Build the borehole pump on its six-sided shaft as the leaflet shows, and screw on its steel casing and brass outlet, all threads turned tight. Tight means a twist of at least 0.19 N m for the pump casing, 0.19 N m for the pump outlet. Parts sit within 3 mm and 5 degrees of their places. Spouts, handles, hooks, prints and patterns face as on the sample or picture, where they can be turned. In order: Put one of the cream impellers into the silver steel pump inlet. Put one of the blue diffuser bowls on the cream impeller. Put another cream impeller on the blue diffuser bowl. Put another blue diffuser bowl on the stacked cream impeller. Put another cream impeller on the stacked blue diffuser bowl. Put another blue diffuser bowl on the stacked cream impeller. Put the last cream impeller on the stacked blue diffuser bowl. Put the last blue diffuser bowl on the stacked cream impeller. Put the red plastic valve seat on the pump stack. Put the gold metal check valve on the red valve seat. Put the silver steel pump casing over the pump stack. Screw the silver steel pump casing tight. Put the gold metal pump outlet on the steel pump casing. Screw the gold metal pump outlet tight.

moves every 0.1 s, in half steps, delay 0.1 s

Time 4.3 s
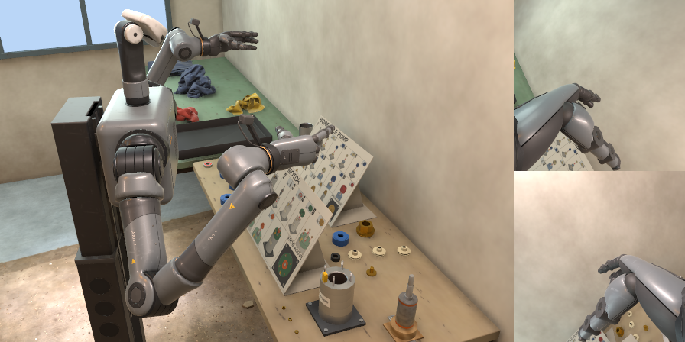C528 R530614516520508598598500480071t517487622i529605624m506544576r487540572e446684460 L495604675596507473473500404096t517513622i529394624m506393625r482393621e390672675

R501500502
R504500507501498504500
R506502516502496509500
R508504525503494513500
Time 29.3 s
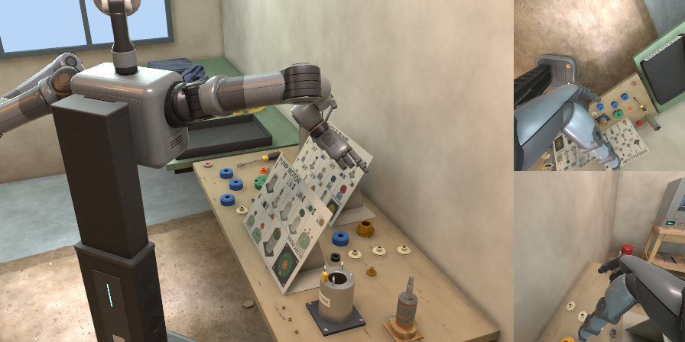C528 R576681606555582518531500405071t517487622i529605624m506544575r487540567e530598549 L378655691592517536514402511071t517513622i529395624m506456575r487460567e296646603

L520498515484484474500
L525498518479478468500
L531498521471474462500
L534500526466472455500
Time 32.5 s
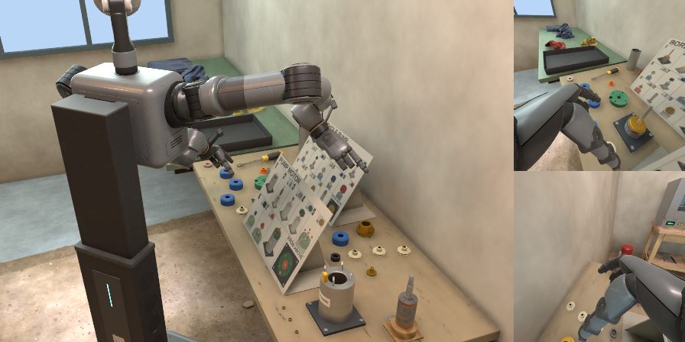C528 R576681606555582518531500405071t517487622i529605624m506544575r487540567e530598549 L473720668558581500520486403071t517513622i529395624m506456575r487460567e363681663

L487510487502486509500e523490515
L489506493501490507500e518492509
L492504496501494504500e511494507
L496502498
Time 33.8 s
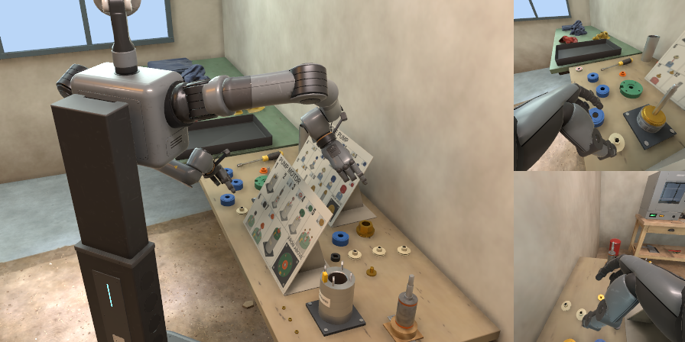C528 R581696607554583509512503401044t517503623i527583625m506544575r487540567e536603563 L473739666553585507529489405044t517497623i527417625m506456575r487460567e370681662

R518578503505532506500t500512500i500495500 L504536499t500489500i500505500e504516473
R510578500504532505500t500503500i500495499 L502518499t500498500i500505499m500500499e504506489
R502578496504532505500t501513498i499482496m500500497r500500498 L500508500t501488498i499518496m500500497r500500498
R491578489505532506500t499500500i500499500m500501500r500499500 Lt500499500i500501500m500501500r500499500
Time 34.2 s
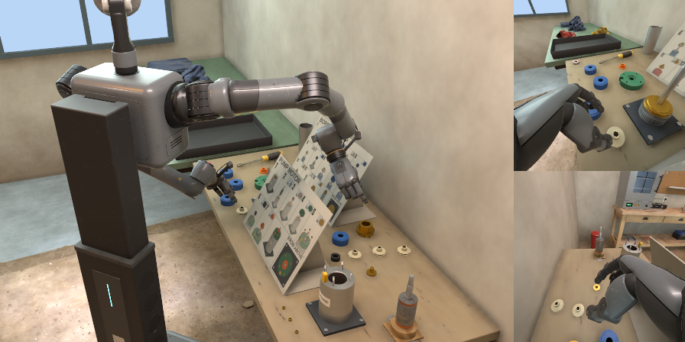C528 R585714608551586498486506401027t517516624i526575625m506544575r487540567e539614577 L475748666553585507529489405027t517484624i526425625m506456575r487460567e372685656

R482578484505532506500t500504499i500498500m500500501r500500501 Lt500495500i500502500m500500501r500500501
R476578481505532506500t500497501i501508502r500500501 Lt499503501i501492502r500500501
R474576478505532506500
R475572479505530506500 L500500500
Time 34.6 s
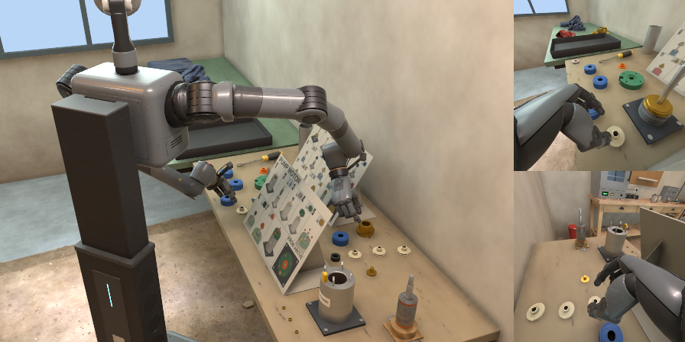C528 R582732605546588488461508408020t517520623i526570624m506544575r487540567e538627584 L475748666553585507529489405020t517480623i526430624m506456575r487460567e372685656

R479564484504526505500
R485546489503520503500
R491528492501512502500
R495512494501506502500
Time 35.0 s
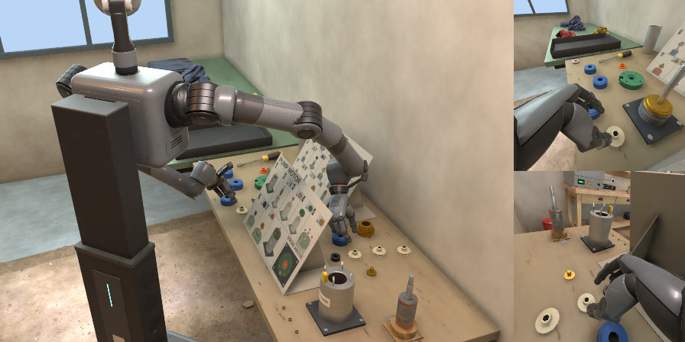C528 R577746601539590482443508418024t517518624i526574625m506544575r487540567e536638587 L475749666553585507529489405024t517481624i526426625m506456575r487460567e372685656

R496504498
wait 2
R500500500
hold
R500500500
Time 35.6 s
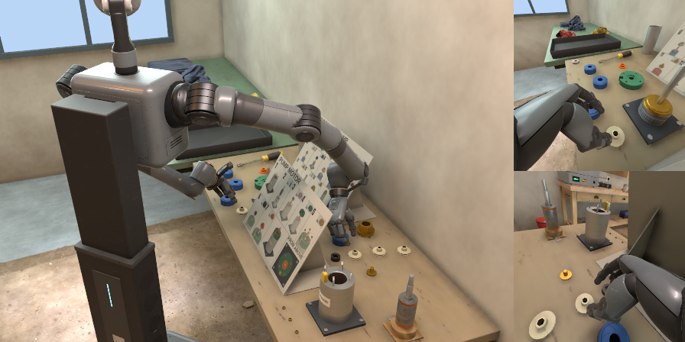C528 R576748600538591481441508420024t517518624i526574625m506544575r487540567e536640587 L475748666553585507529489405024t517481624i526426625m506456575r487460567e372685656

hold
L500502500t500496500i500503500
L505510496t500494500i499506500
L509520492t500494500
L516532492t500495499i499505499
L521540493t501485496i499514496m500500497r500500498
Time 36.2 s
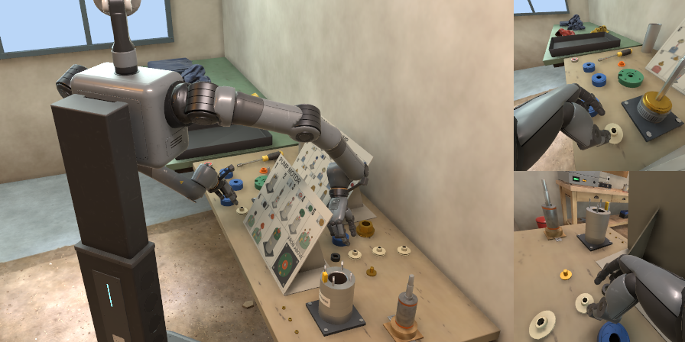C528 R576748600538591481441508420024t517518624i526574625m506544575r487540567e535640587 L477753665553585507529489405014t517475624i525432625m506456575r487460567e375685654

L520536496t500497499i499504499m500500499r500500499
L516528500t501493498i500508498m500500498r500500498
L511520501t500507502i501493502m500500502r500500501
L508514501
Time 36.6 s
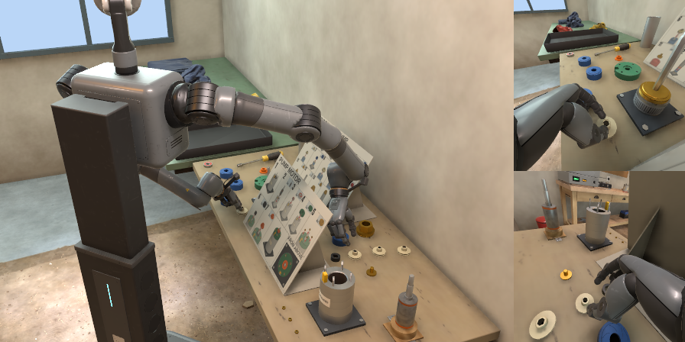C528 R576748600538591482441508420024t517518624i526574625m506544575r487540567e536640587 L481760665553585507529489405003t517468622i525440623m506456573r487460565e381686650

L506508501
hold
hold
hold
L500500500
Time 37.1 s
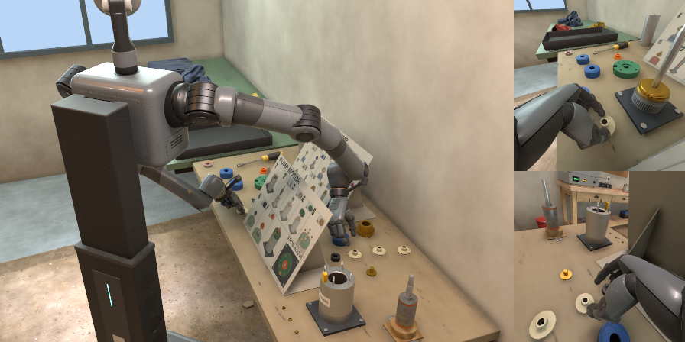C528 R576748600538591481441508420024t517518624i526574625m506544575r487540567e535640587 L482761665553584507529489405013t517474624i525433625m506456575r487460566e382686650

L504500499
hold
hold
hold
Lt500494500i500504500
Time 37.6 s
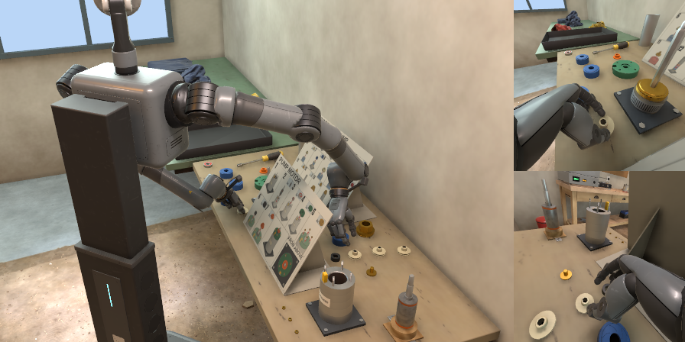C528 R576748600538591481441508420024t517518624i526574625m506544575r487540567e535640587 L483761665553584507529489405013t517474624i525433625m506456575r487460566e382686649

hold
Li500505500
Lt500497499i500503499
Lt500492498i499508498m500500497r500500498
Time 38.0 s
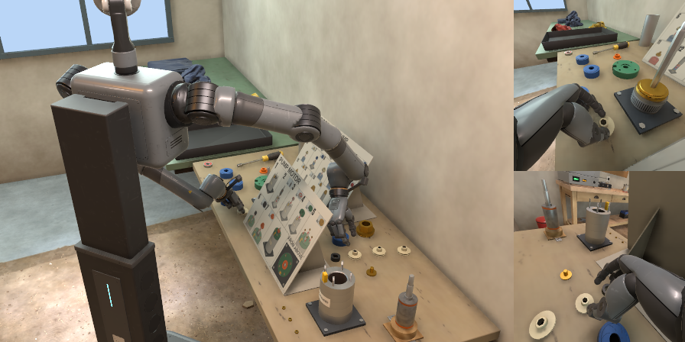C528 R576748600538591481441508420024t517518624i526574625m506544575r487540567e535640587 L483760665553584507529489405010t517472624i525435626m506456575r487460566e382686649

Lt501488496i499512496r500500497
Lm500500497r500500497
Lm500500497r500500497
Lm500500497r500500497
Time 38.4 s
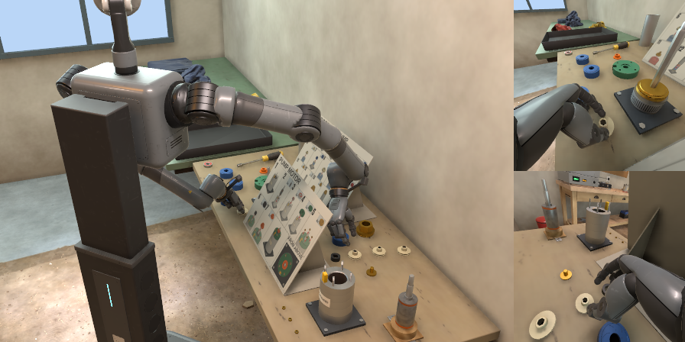C528 R576748600538591481441508420024t517518624i526574625m506544575r487540567e535640587 L483761665553584507529489405010t516472623i525435625m506456571r487460563e382686649

Lm500500497r500500497
L500498500
L500490500m500500497r500499497e499496511
L500476500
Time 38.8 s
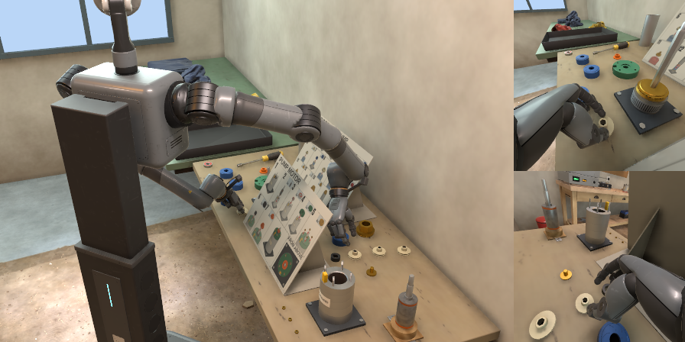C528 R576748600538591481441508420024t517518624i526574625m506544575r487540567e535640587 L483760665553585507529489405010t515472623i525435625m506456568r487460560e382686650

L503454503500504500500m500500497r500499498
L505436506500506500500
L513422513500512500500m500499498r500499499e485484535
L521412522500518500500e488476546
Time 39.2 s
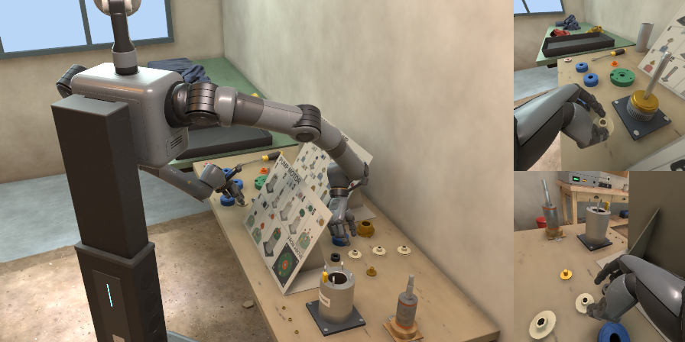C528 R576747600538591481441508420024t517518624i526574625m506544575r487540567e536640587 L484747666553585504524489403010t515472623i525435625m506456565r487458557e379684656

L523408525500522500500e491472549
L526410525499522498500e494472546
L530414530499524498500e500468544
L536420535500524500500e507464543
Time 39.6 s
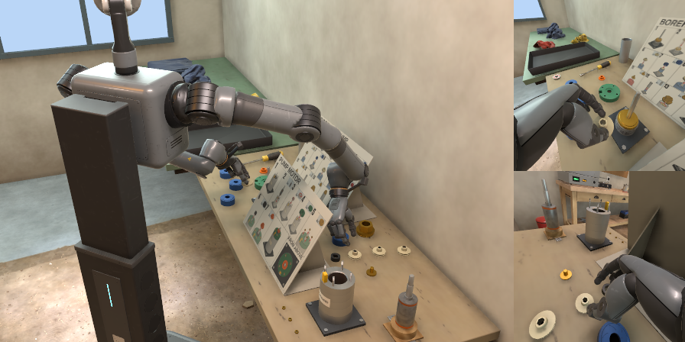C528 R576748600538591481441508420024t517518624i526574625m506544575r487540567e535640587 L489729671553584495509489401010t515472623i525435625m506455564r486458557e377679664

L541432541502524499500e517462540
L544448544502522499500
L535468536500514500500
L523486522499508498500
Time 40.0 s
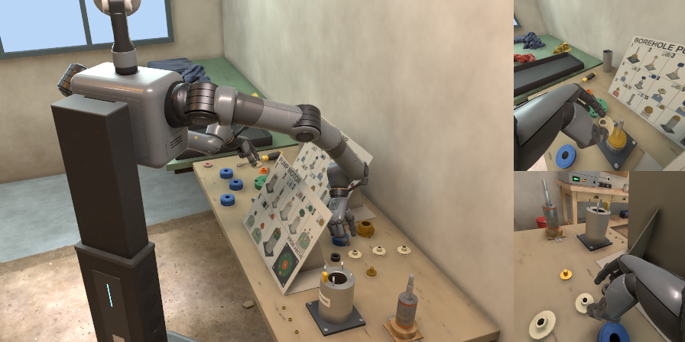C528 R576748600538591481441508420024t517518624i526574625m506544575r487540567e535640587 L498716680552584487493489401010t515472623i525435625m506455564r486458557e380671672

L512494511
L504498505500502500500
hold
hold
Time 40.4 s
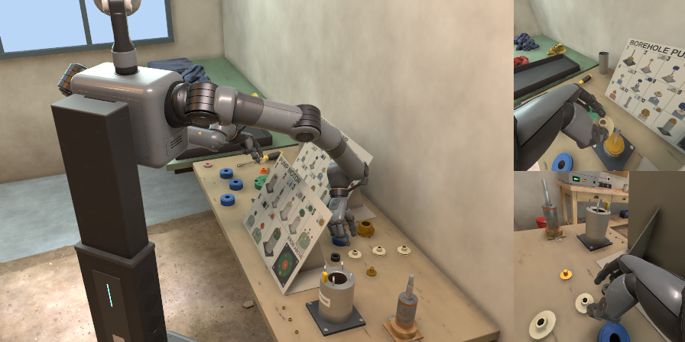C528 R576748600538591481441508420024t517518624i526574625m506544575r487540567e535640587 L500715682552584485489489401010t515472623i525435625m506455564r486458557e382669674

L500500500
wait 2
L513500494500494500500
L527502488500490500500
L537508485500486500500
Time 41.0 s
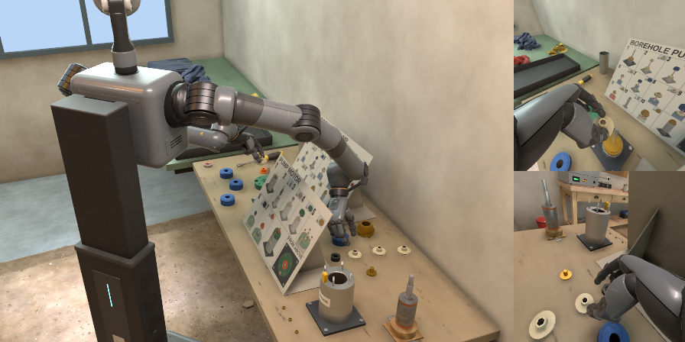C528 R576747600538591481441508420024t517518624i526574625m506544575r487540567e535640587 L502715681552584486492488401010t515472623i525435625m506455564r486458557e384669673

L540514483500486500500e552500475
L525516487500490500500
L507520496
L498520501500500500500
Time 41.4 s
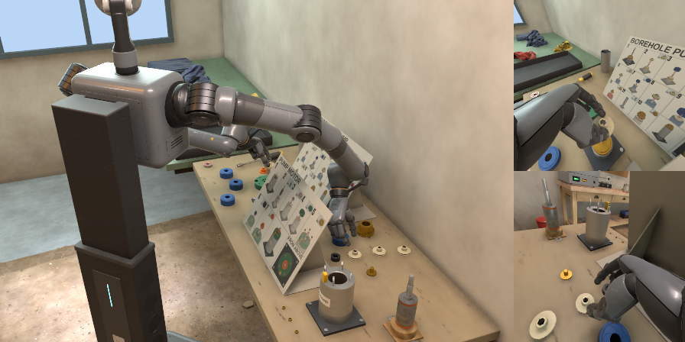C528 R576748600538591482441508420024t517518624i526574625m506544575r487540567e535640587 L509718678553584490501488401010t515472623i525435625m506455564r486458557e393670668

L496518501
L497518500
L500520500
L500528500
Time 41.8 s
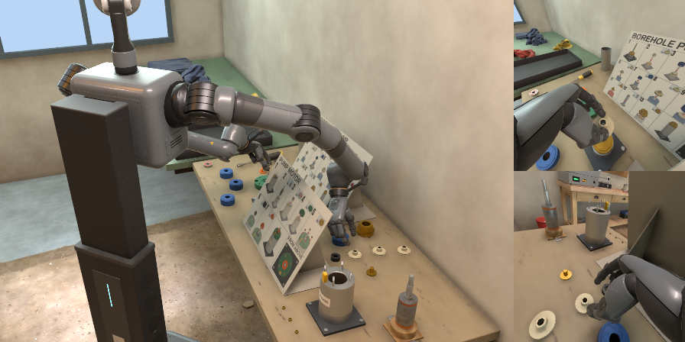C528 R576748600538591481441508420024t517518624i526574625m506544575r487540567e536640587 L509723679553584490500488401010t515472623i525435625m506455564r486458557e394671666

L500538500
L500552500e508506488
L500560500e510506484
L500562500e512510480
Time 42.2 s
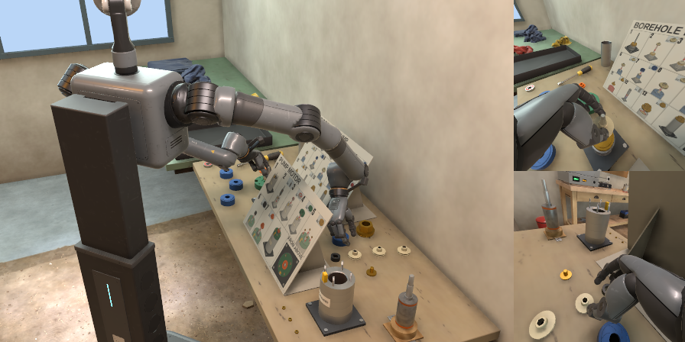C528 R576748600538591481441508420024t517518624i526574625m506544575r487540567e535640587 L509732679553584490500489401010t515472623i525435625m506455564r486458557e394672664

L499560498e511510478
L498544501
L500528500
L499520498
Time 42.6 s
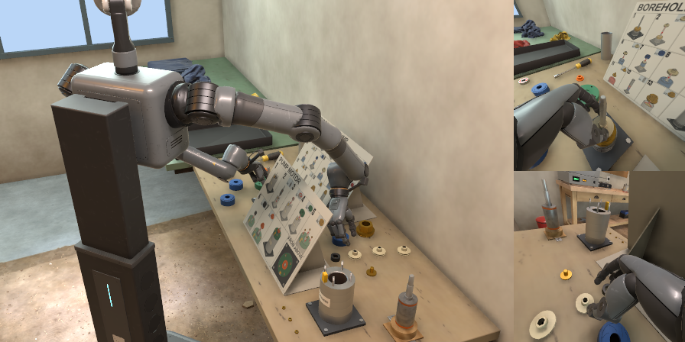C528 R576748600538591482441508420024t517518624i526574625m506544575r487540567e536640587 L509743679553584490500489401011t515472623i525435625m506455564r486458557e397674660

L500514500
L500508500
hold
hold
L500500500
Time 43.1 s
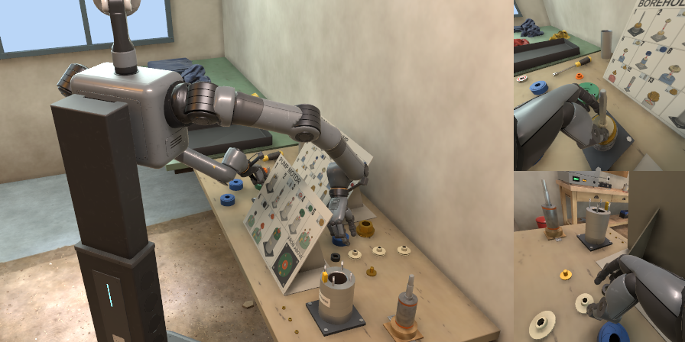C528 R576747600538591482441508420024t517518624i526574625m506544575r487540567e535640587 L509746678553584490500489401011t515472623i525435625m506455564r486458557e398675658

hold
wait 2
L500502500t502490498i499509497
L498504501t502503501i501497500m500501503r500501503
Lt501521501i502479501m500502508r500502507
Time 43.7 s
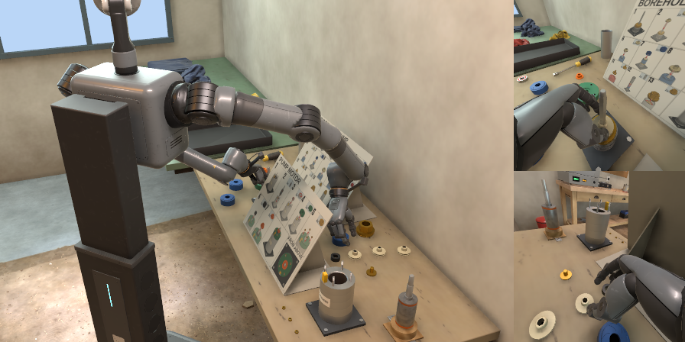C528 R576747600538591482441508420024t517518624i526574625m506544575r487540567e535640587 L509746678553584490500489401011t516472624i525435625m506455565r487458558e398675658

L498502501t501530500i503471500m500499508r500502508
L493490501t500529498i502473499m500500506r500501506
L484474503t500514499i501488499m500500504
L468462505t500504500
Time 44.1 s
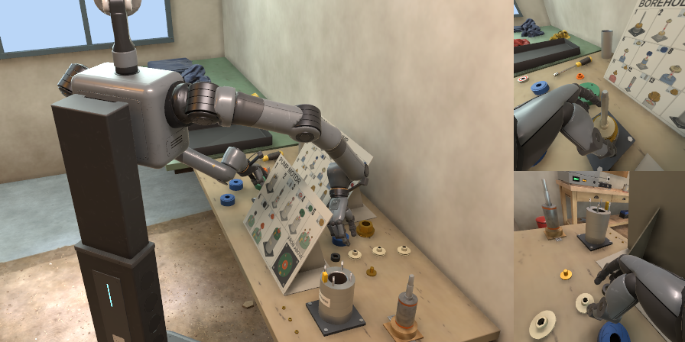C528 R576748600538591481441508420024t517518624i526574625m506544575r487540567e535640587 L508744679553584490500488401055t517502624i528406625m506456573r487460566e397675659

L454458507t500499500r500500501
L434480511501500502500i500501500e433504532
L416508512503498500500e422506525
L411522511e419508515
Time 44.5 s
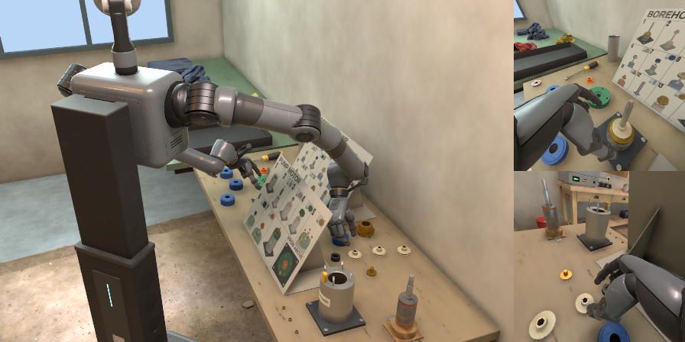C528 R576748600538591481441508420024t517518624i526574625m506544575r487540567e535640587 L496739681552585491501489401055t517502623i528405625m506456575r487460567e385676666

L408528511503498500500e417506509
L408530511e420502506
L408530511503500500500e422500502
L415528510503498500500e429496499
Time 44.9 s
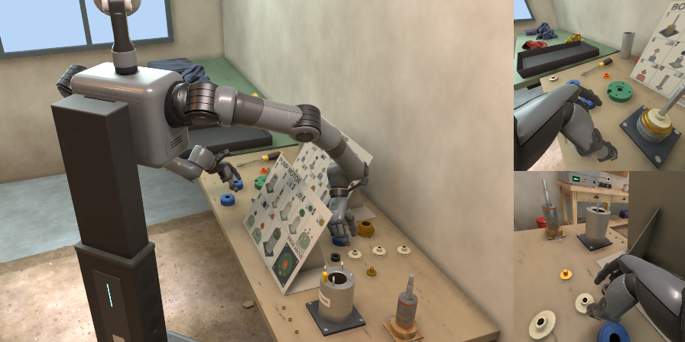C528 R576748600538591481441508420024t517518624i526574625m506544575r487540567e535640587 L475744683553585494502491400055t517502623i528405625m506456575r487460567e367677668

L425524510503498500500e438494497
L445518506e456494497
L467512504
L484506503
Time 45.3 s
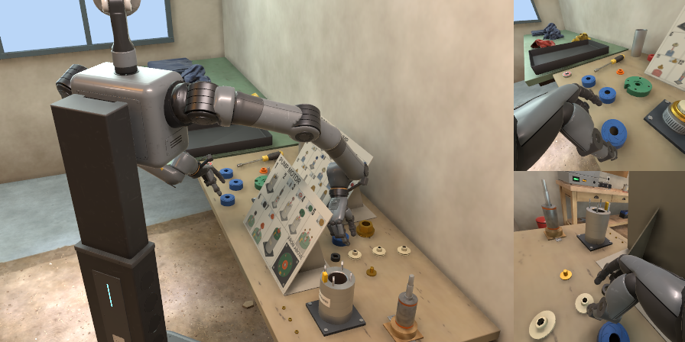C528 R576747600538591481441508420024t517518624i526574625m506544575r487540567e535640587 L461749685553585496503493400055t517502623i528405625m506456575r487460567e353676668

L493502501
hold
hold
L500500500
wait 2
L506510498t500494500i500504500
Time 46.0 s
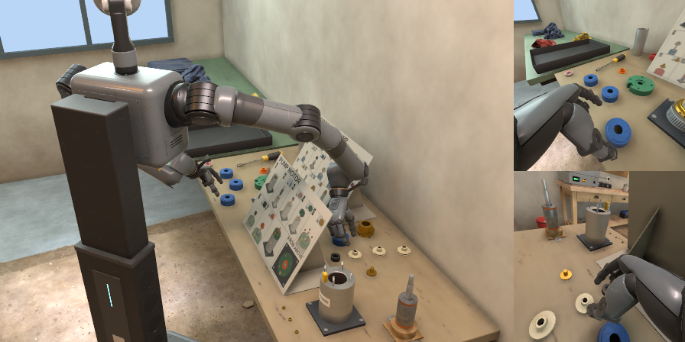C528 R576748600538591481441508420024t517518624i526574625m506544575r487540567e535640587 L459750685553585495503493400055t517502623i528405625m506456575r487460567e351676667

L512520495
L519532492t500494500i500504500
L525540492t500499500i500501500
L522538495t500495500i500504500m500500499r500500499e534514488
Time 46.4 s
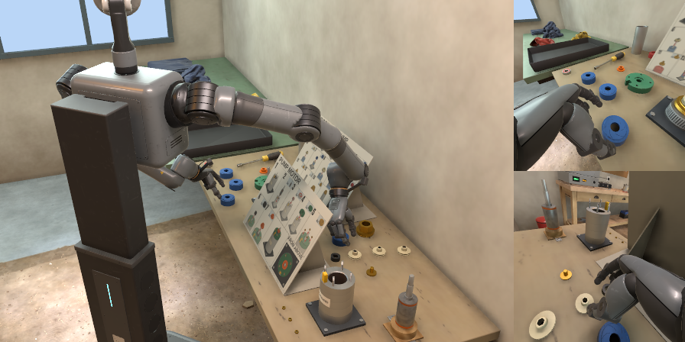C528 R576747600538591481441508420024t517518624i526574625m506544575r487540567e535640587 L462754684553585495502493400047t517496623i528409625m506456575r487460567e355678665

L517528499t500499500i500502500m500500501r500499500e528508493
L513520500t500497500i500502500m500499500r500500499e521506493
L509516498t500501500m500500501r500500501e516506494
L504508499
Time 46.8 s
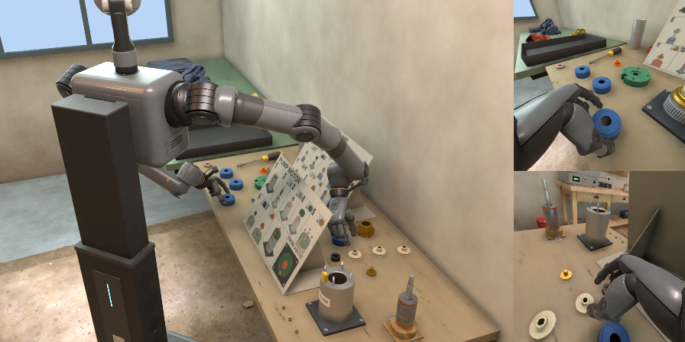C528 R576748600538591482441508420024t517518624i526574625m506544575r487540567e535640587 L466761684553585496503493400043t517494623i527412625m506456575r487459566e361680663

hold
hold
L500500500503500500500t500498500i500502500m500500499
L502500499t500493500i499508500
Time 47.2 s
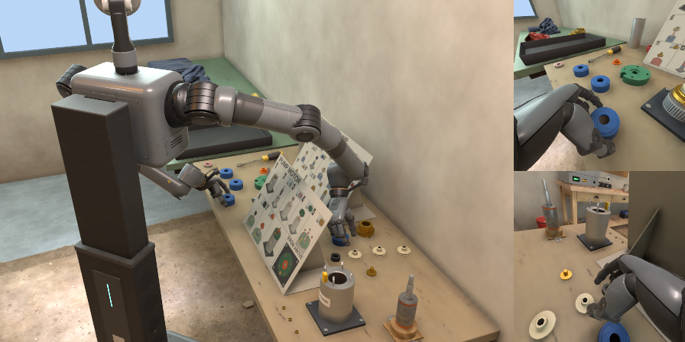C528 R576748600538591481441508420024t517518624i526574625m506544575r487540567e535640587 L467762683553585496503493400044t517495623i527412625m506456576r487460567e362681663

L503500497500500500500t500499500i500501500r500500499
L502500499t500495500i500505500m500500499r500500498
Lt500498500m500500501r500500499
Lt500497500i500505500m500500501
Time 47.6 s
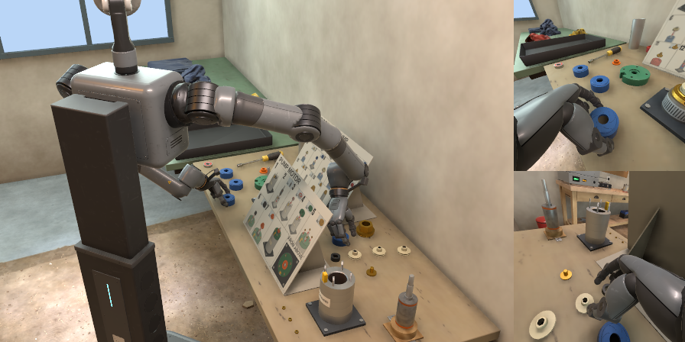C528 R576748600538591481441508420024t517518624i526574625m506544575r487540567e535640587 L467762683553585496503494400035t517489624i527419625m506456575r487460566e362681662

Lt500501500i500501500r500500501
L500498500t500495500i499506499m500500498r500500499
L500488500t500489500i499510499m500500497r500500497
L500476500t501487499i499512498m500500497
L506456501i499511499m500500497r500500497
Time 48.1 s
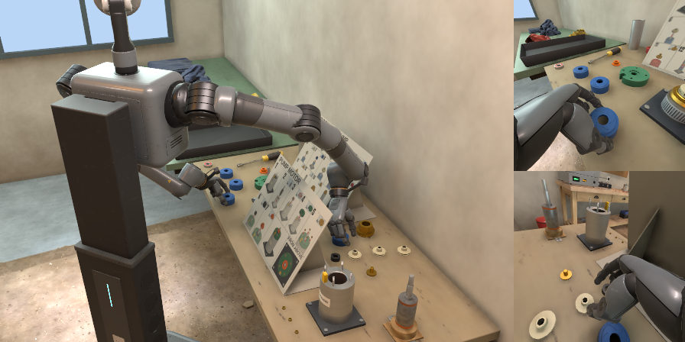C528 R576748600538591481441508420024t517518624i526574625m506544575r487540567e535640587 L467760683553585496503494400034t516488624i527420625m506456573r487460564e362681663

L517436499500502500500t502486498i499513498m500500497r500500497e495484522
L537426498500506500500t502486499m500500497e510480528
L553424498500510500500i499514498m500500497r500500497e526480528
L563424498500510500500e534480526
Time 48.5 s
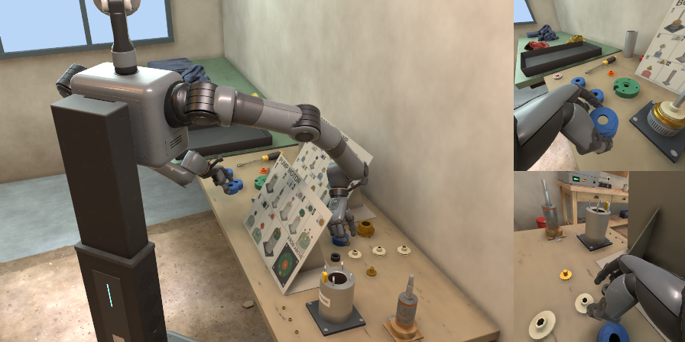C528 R576747600538591481441508420024t517518624i526574625m506544575r487540567e535640587 L475744683553585494498494400033t516488624i527420625m506456569r487460560e363677668

L563422498500510500500m500500497r500499497e540480524
L563422498500510500500e542478523
L563424498500510500500m500500497e545476520
L558428499500510500500m500500497r500499499e544476518
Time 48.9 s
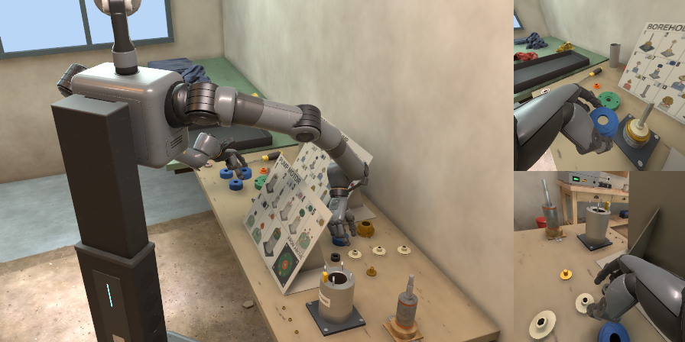C528 R576748600538591481441508420024t517518624i526574625m506544575r487540567e536640587 L487729682552585491492494401033t516488624i527421625m506456566r487459558e370673672

L553434498500510500500e540476517
L537452498500506500500
L520472499500504500500
L510486500
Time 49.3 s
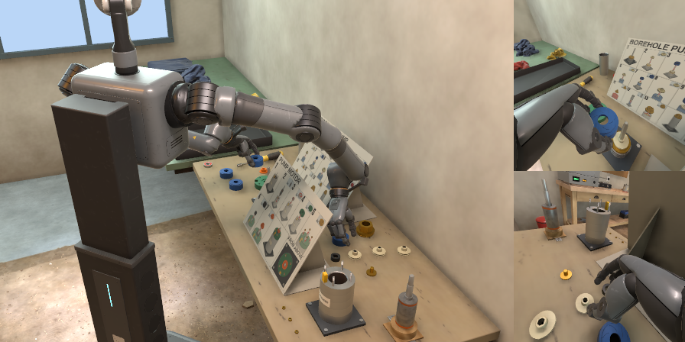C528 R576748600538591481441508420024t517518624i526574625m506544575r487540567e535640587 L497717682551585487486493401033t516488624i527421625m506456563r487458557e379668676

L506492501t504487498m500499500r500499499
hold
hold
hold
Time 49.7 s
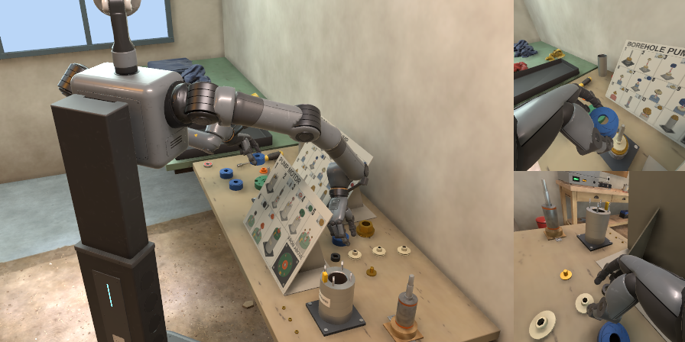C528 R576748600538591481441508420024t517518624i526574625m506544575r487540567e536640587 L498716682551585487485494401034t517488623i527421625m506455563r486457556e380668676

R503508497t500507500i500494500 L512500495
R505518496 L528500493
R507524496i500495500 L544504487498500501500t501486499
R509524498t500509498i499491498m500500499r500500499 L554510484497500503500e555492486
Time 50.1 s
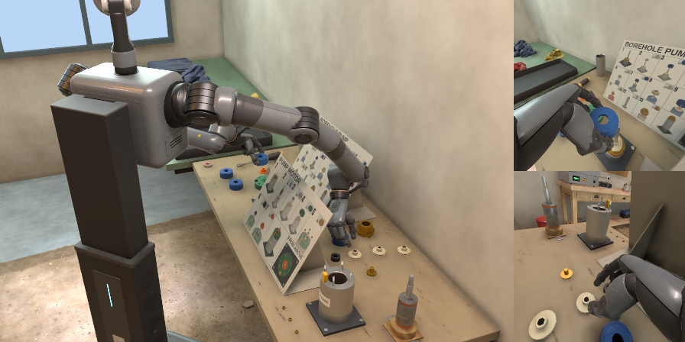C528 R577750600538591481441508420016t517524624i525569625m506544575r487540567e535642587 L502716681551585487486493401034t517488623i527421625m506455563r486457556e383668675

R509526495t500501500i500499500m500500499r500501500 L540524488497500503500
R509526495m500500499r500500501 L516544494
R506520495m500500501r500500501 L502560499
R505516496m500500501 L497566500
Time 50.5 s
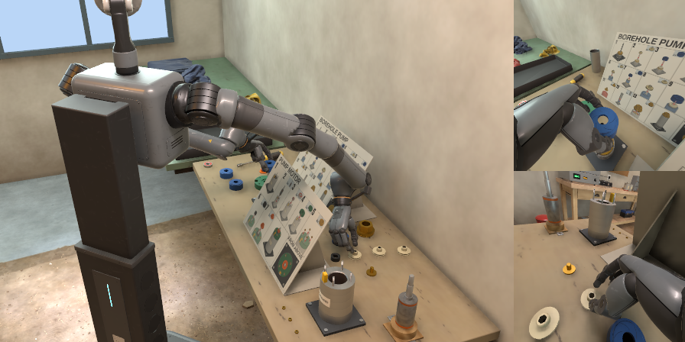C528 R579756599538591481441508420013t517526624i525567625m506544574r487540567e531650590 L509725679549586485486491401033t516488623i527421625m506455563r486457556e392669670

R506514498 L497570500e508514478
R506512498 L500570500e511512478
R506508498 L500560500e512512477
L499548498e509510480
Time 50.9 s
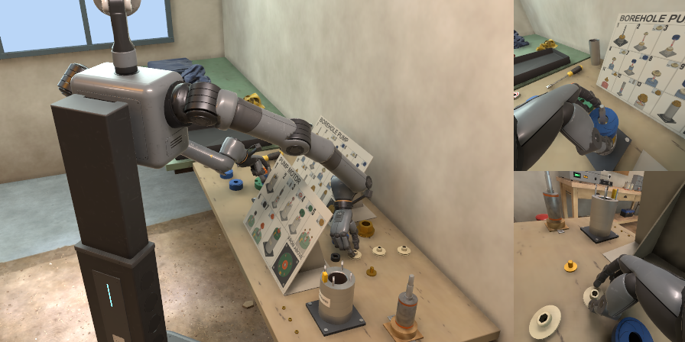C528 R580759598538591481441508420013t517526624i525567625m506544575r487540567e529653591 L509739679549586485485491401033t516488623i527421625m506455563r486457556e394671666

L497534500
R497498500 L497524500
L498516501
L500514500
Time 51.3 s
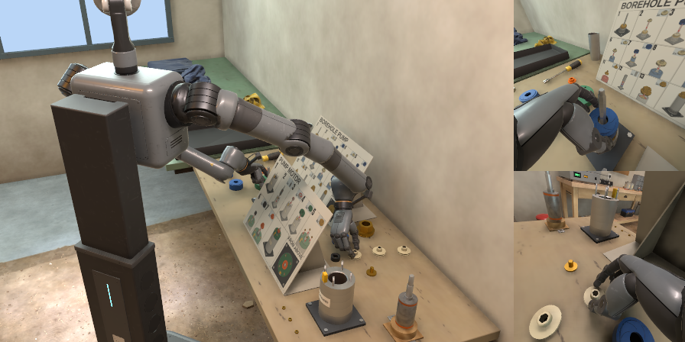C528 R580759598538591482441508420013t517526624i525567625m506544575r487540567e529653592 L509746679550586485485491401033t516488623i527421625m506455563r486457556e396673662

hold
hold
Rt500504500i500497500
Rt500506500i500494500
hold
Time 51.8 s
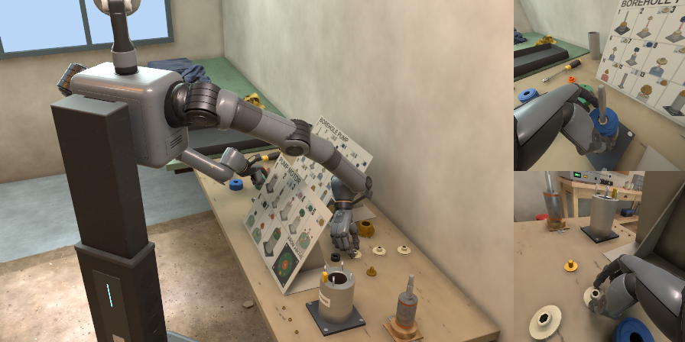C528 R580759598538591482441508420012t517527624i525567625m506544575r487540567e529653592 L509747679550585485485492401033t516488623i527421625m506455563r486457556e396674661

Rt500505500i500494500
Rt500503499i500496499m500500499r500500499
Rt500507498i499492497m500500497r500500497
Rt501511496i499489495
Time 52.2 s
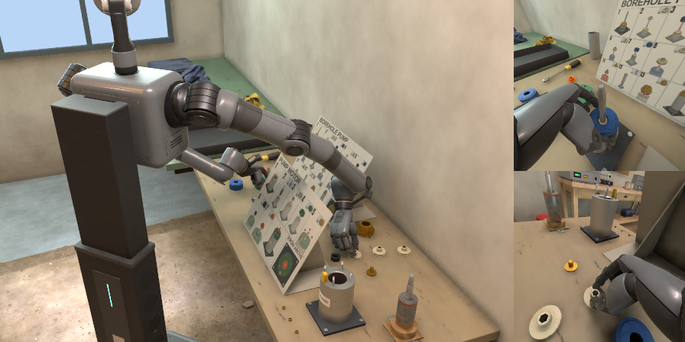C528 R580759598538591482441508420004t517532624i525560625m506544575r487540567e529653592 L509747679550585485485492401033t516488623i527421625m506455563r486457556e396674661

Rt501511496i499490496m500500497r500500497
Rt502511497i499490497m500500497r500500497 Lt504486499
Rm500500497r500500497
R501498502t503510497m500500497r500500497 Lt502490499i499510499
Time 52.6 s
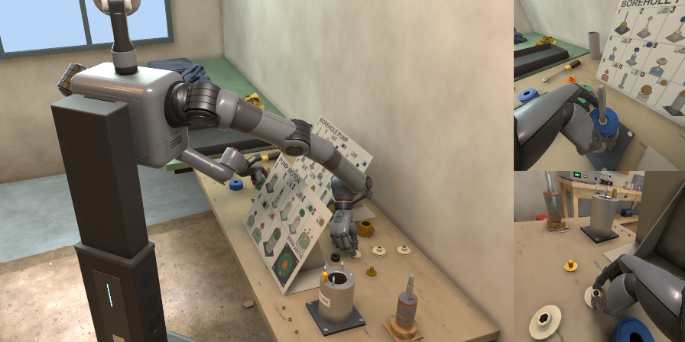C528 R580759598538591482441508420002t515534623i525559624m506544571r487540563e529653592 L509747679550585485485492401034t516488623i527421625m506455563r486457556e396674661

R500488500i499489496m500500497r500500497 Lt500496500i500503500
R500472500 Lt499500500i500499500
R501446504t504510497m500500497r500501497 Lt499501500i500499500
R499424508500496500500 L498500501t500502500i500498500
